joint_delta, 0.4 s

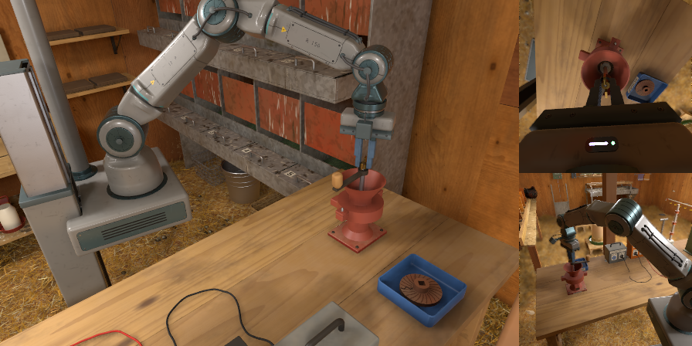R joints 18 44 -35 74 25 70 88, 535 -376 216, 0 0 -100, 61 -79 0, 15. Torso joints 504. Base. Camera -3 -961 638, 36 79 -50, 89 -45 -6

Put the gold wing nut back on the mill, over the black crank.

R445534391501582526887531 B500500500
